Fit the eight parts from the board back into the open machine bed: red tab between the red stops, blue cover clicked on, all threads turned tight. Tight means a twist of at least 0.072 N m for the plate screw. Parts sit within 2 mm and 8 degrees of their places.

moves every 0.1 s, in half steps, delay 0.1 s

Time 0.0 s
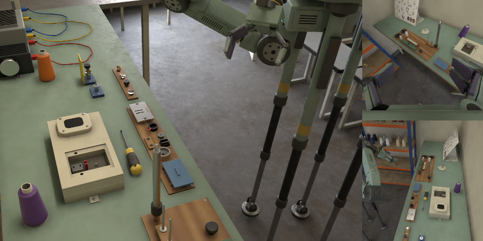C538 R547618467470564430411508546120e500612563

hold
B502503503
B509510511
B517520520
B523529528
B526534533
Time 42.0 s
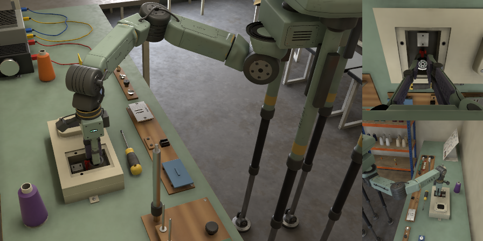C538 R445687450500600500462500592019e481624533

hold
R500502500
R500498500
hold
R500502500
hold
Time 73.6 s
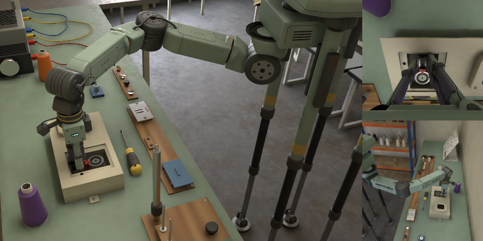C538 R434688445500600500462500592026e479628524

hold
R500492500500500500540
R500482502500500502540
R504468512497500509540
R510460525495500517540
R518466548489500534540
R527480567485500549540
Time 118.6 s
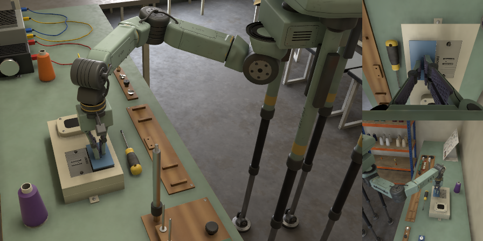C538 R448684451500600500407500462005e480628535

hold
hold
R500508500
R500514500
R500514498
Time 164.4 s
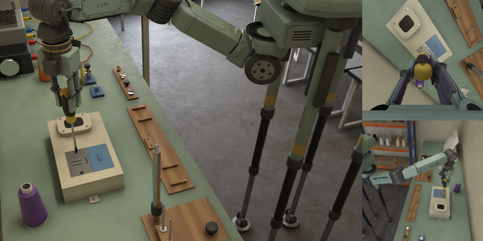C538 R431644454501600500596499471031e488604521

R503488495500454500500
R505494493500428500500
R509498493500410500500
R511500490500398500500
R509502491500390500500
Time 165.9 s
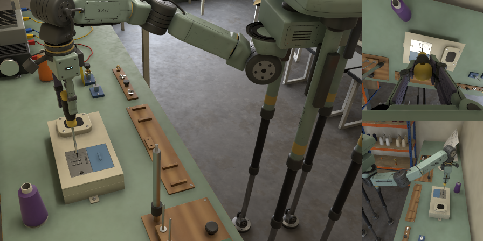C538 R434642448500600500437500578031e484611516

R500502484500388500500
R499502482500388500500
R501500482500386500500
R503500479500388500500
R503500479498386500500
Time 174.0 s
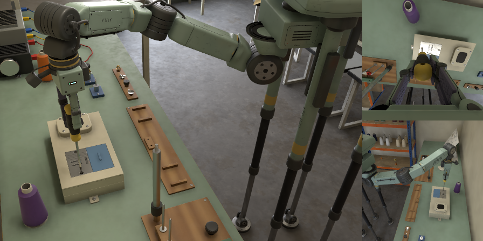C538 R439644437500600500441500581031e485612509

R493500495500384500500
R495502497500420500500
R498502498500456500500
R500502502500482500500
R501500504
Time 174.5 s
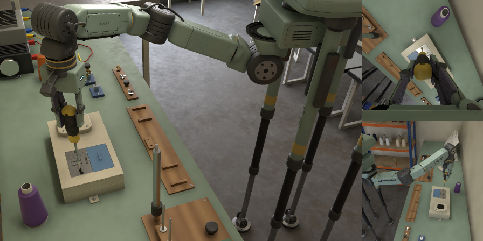C538 R438645436500600500402500520031e484614507

R501500506
hold
hold
R500500498
R499500494
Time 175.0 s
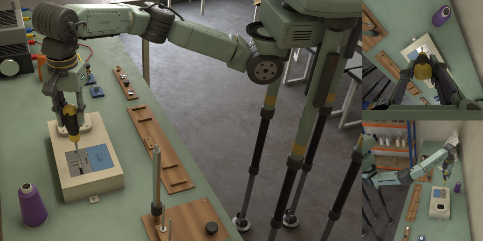C538 R438645437500600500402500519031e484614508

R499500492
R500500498
R501500504
R501500506
R501500506
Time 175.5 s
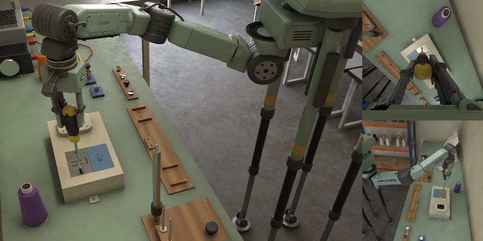C538 R438645437500600500402500519031e484614508

R500502502
R500504498
hold
hold
hold
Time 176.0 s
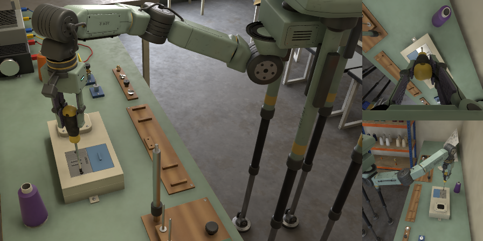C538 R438645437500600500402500519031e484614508

R502500502500544500500
R506500501500588500500
R506500501500608500500
R506500499500608500500
R506500499500612500500
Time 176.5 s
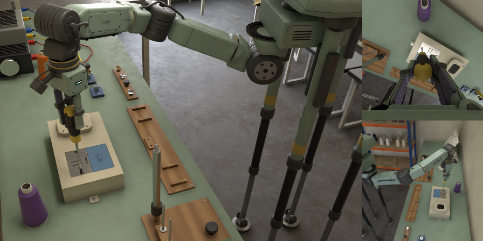C538 R439645437500600500430500572031e484613509

R508500497500610500500
R505500495500610500500
R505500493500610500500
R503500493500610498500
R501500494500610500500
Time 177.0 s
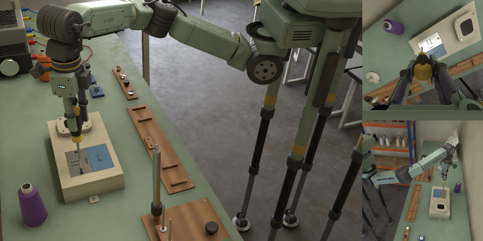C538 R440645436500600500523500597031e485610510

R501500492500608498500
R499500492500610500500e503496491
R499500494500610500500
R497500494498610500500
R495500497498610500500
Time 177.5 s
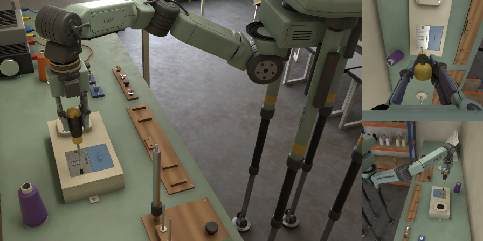C538 R440645434500600500594500534031e487607508

R495500495500602500500
R495496497500562500500
R500492498500512500500
R503492504498452500500
R505496505498406500500
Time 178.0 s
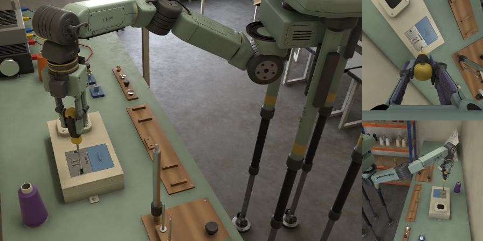C538 R439645433500600500599500483031e488605506

R503500508500384500500
R505500505502378500500
R503500506502380500500
R501500506500378500500
R499498508500378500500
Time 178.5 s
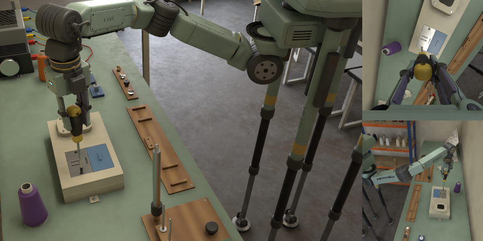C538 R440644435500600500563500577031e486608508

R499500508500380500500
R497500507500382500500
R495500505500378500500
R494500503500380500500
R494500503500380500500
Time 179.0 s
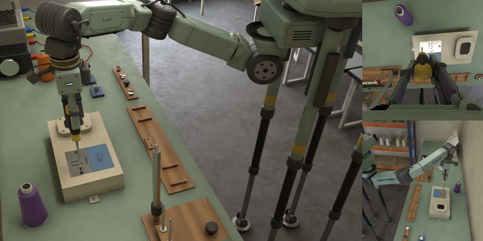C538 R439644437500600500459500591031e485611510

R492500503500380500500
R494500503500386500500
R496502503500420500500
R498502500500458500500
R498500498500482500500
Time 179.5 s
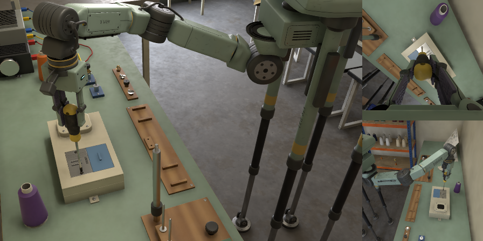C538 R438645437500600500403500524031e484614509

R499500496
R499500494
hold
hold
R501500504
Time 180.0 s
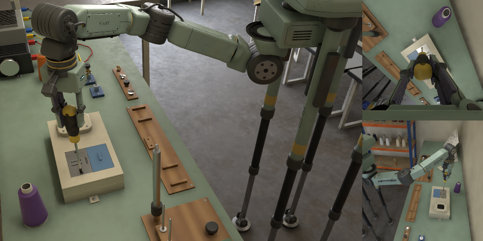C538 R438645436500600500402500519031e484614508

R501500506
R501500506
R500500502
R500500498
R499500494
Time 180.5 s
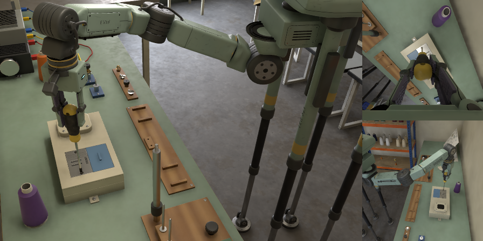C538 R438645437500600499402500519031e484614509

R499500494
R500502498
R500504502
hold
hold
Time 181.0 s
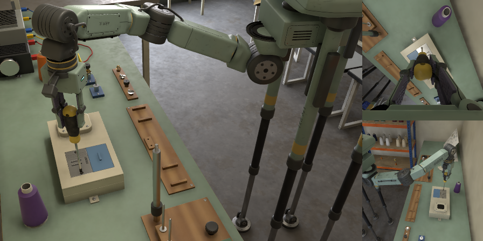C538 R438646437500600500402500519031e484614508

hold
R502500500500544500500
R506500501500588500500
R506500501500608500500
R506500499500610500500
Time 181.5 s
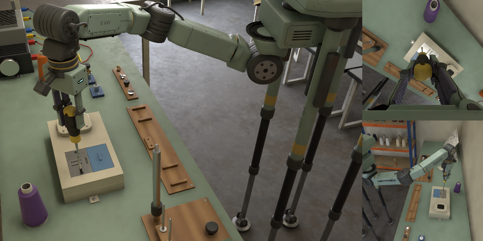C538 R439646437500600500418500557031e484614509

R506500497500608500500
R507500495500610500500
R505500495500610500500
R505500495500608500500
R503500493500610500500
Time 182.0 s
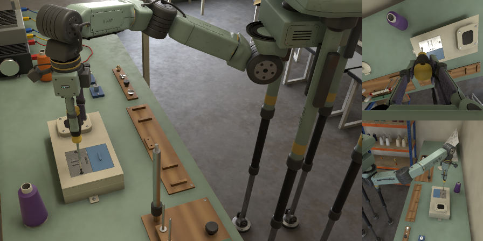C538 R440646436500600500503500600031e485611510

R501500494500610498500
R499500492500608498500
R499500492500608500500
R499500494500610500500
R497500494498610500500
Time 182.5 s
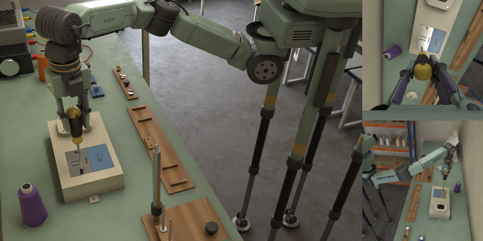C538 R440646434500600500586500551031e487607508

R495500495498608498500e503496493
R495500495500602498500
R497496496500560500500
R502492500498510500500
R503492504498452500500
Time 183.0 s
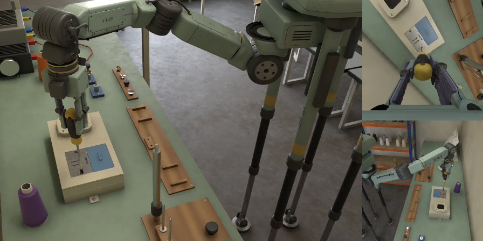C538 R439645433500600501597500478031e488605506

R505496503498406500500
R505500505500382500500
R505500505502378500500
R501500508502382500500
R501500508500382500500
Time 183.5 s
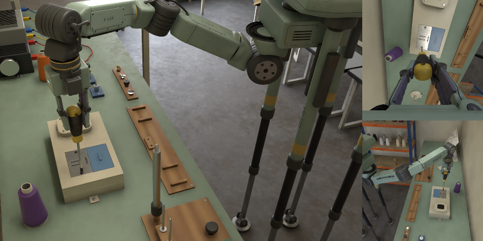C538 R440645434500600500579500562031e487607508

R499500508500380500500
R499500508500382500500
R497500507500380500500
R495498505500380500500
R494500503500380500500
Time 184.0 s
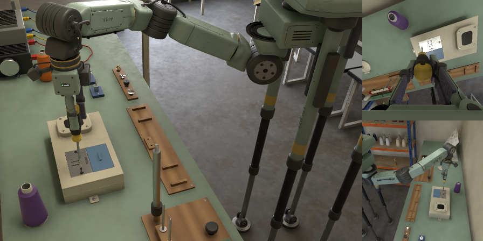C538 R440645436500600500480500598031e485611510

R494500501500380500500
R492500499500380500500
R491500497500388500500
R493502497500420500500
R498502498500458500500
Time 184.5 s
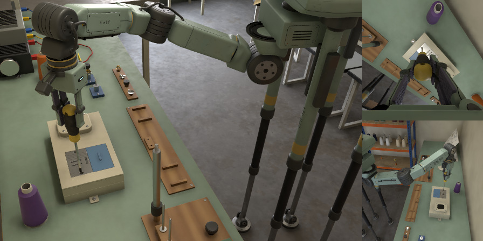C538 R438645436500600500405500532031e484614508

R500502502500482500500
R501500504
R501500506
hold
R500500502500500500500
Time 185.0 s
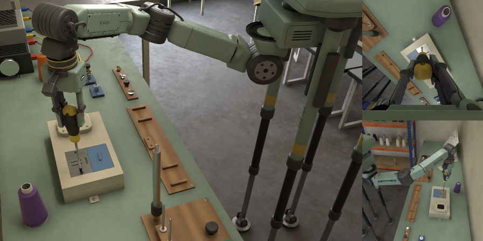C538 R438645437500600500402500519031e484614508

R500500498
R499500494
R499500494
R500500498
R500500502
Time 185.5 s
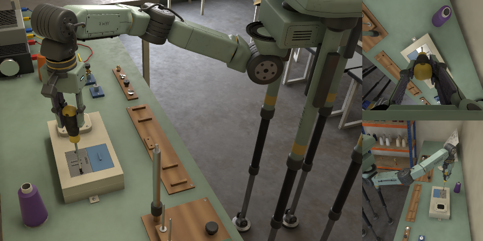C538 R438645436500600501402500519031e484614507

R501500506
R501500506
R500502502
R500504498
hold
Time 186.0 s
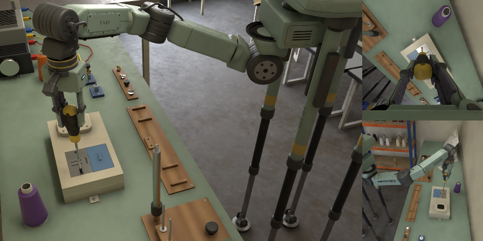C538 R438646437500600500402500519031e483614509

hold
hold
R502500500500544500500
R506500501500588500500
R508500501500608500500
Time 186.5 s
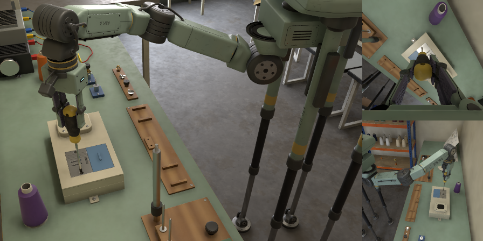C538 R438646437500600500408500540031e484614509

R508500499500608500500
R506500497500608500500
R505500495502608500500
R505500495500608500500
R505500493500612500500
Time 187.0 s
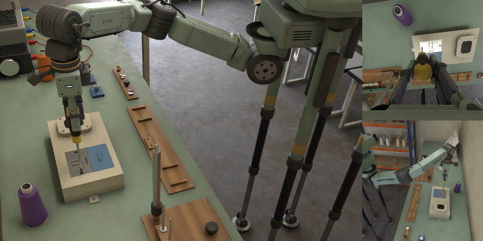C538 R440646436500600500482500598031e485611510

R503500493500612500500
R501500492500610498500
R499500494500608500500e503496493
R499500494500610500500
R497500494500608500500
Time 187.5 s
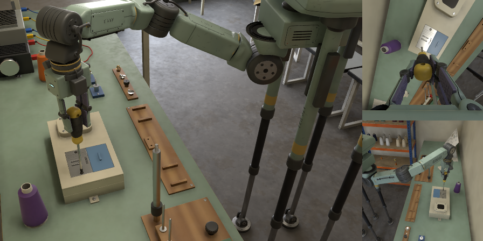C538 R440646434500600500574500567031e486609509

R497500494500608500500
R495500495500610500500
R495500497500602500500
R496496499500564500500
R500492500500512500500
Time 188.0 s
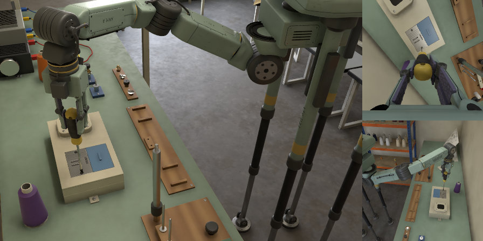C538 R439646433500600500598500480031e488606506

R502492502500450500500
R505496503500404500500
R505500505500386500500
R505500505500382500500
R505500507500380498500
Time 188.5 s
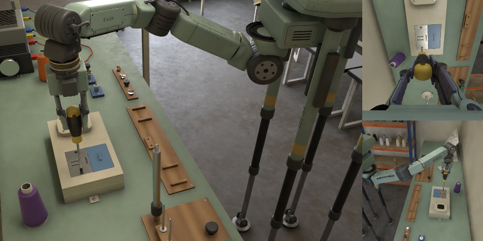C538 R440645434500600500590500543031e487607507

R501500508500380500500
R499500508500380500500
R499500508500380500500
R497500507500378500500
R495498505500378500500
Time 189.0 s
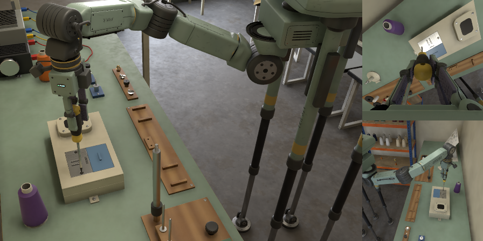C538 R440645436500600500502500600031e485610509

R495498505500380500500
R494500503500378500500
R492500503500382500500
R494500503500386500500
R494502503500418500500
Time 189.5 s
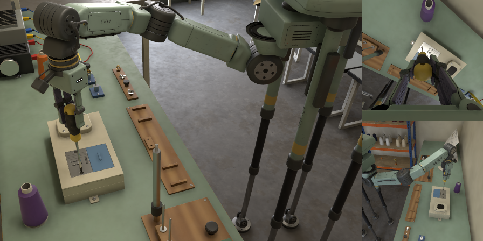C538 R438645437500600500412500548031e484613509

R496504503500454500500
R498502498500482500500
R499500496
R499500494
R499500494
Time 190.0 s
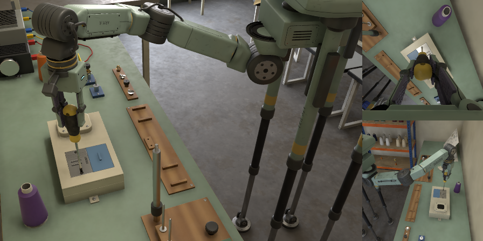C538 R438645437500600500402500519031e484614508

R500500498
R500500502
R501500506
R501500506
hold
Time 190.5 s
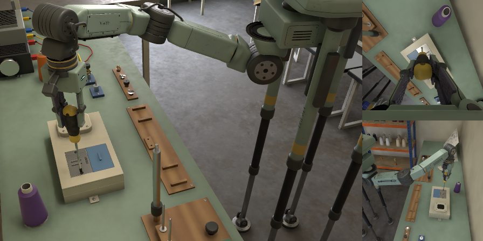C538 R438645437500600500402500519031e484614509

R500500498
R499500494
R499500494
R500500498
R500502502
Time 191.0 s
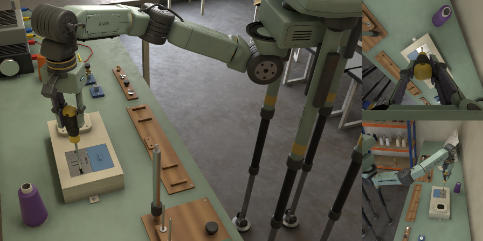C538 R438645436501600501402500520031e484614508

hold
R500502502
hold
hold
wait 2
R504500501500544500500
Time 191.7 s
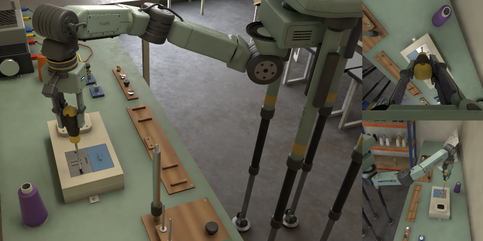C538 R438646437500600500402500520031e483615509

R506500501500588500500
R506500499500608500500
R508500497500610500500
R508500497500608500500
R506500497500610500500
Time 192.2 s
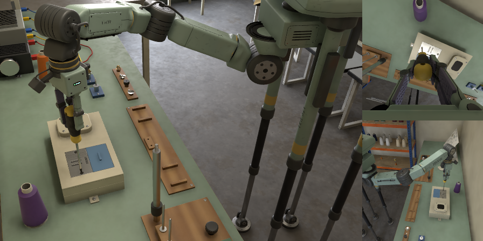C538 R439646437500600500438500578031e484613510

R505500495500610498500
R503500493500608500500
R503500491500610500500
R501500492500608500500
R501500492500608500500
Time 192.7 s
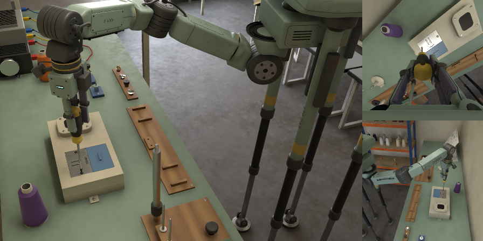C538 R440646435500600500533500594031e486610510

R499500494498608500500
R497500494498608500500e501498494
R495500495498610498500
R495500495500608498500
R495500495500602500500
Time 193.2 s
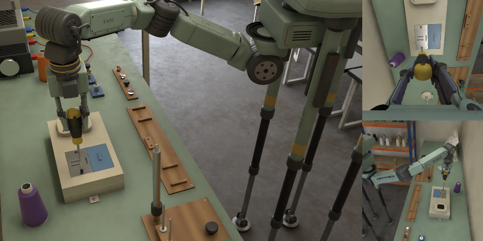C538 R440646434500600500597500524031e487608507

R497496496500562500500
R500492500498512500500
R502492502498452500500
R505496505498404500500
R505500505500384500500
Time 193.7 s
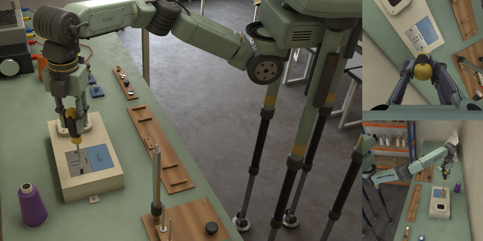C538 R439645433500600500600500491031e488606506

R505500507502380500500
R503500508502382500500
R501498508500380500500
R499500508500378500500
R499500506500378500500
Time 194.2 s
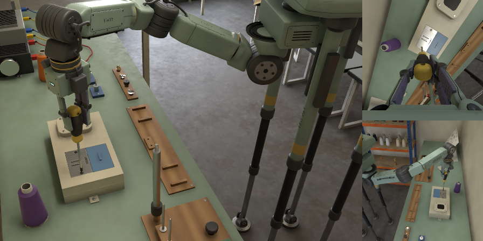C538 R440645435500600500555500584031e486609509

R497500507500380500500
R495500507500380500500
R495500505500380500500
R492500503500378500500
R492500499500380500500
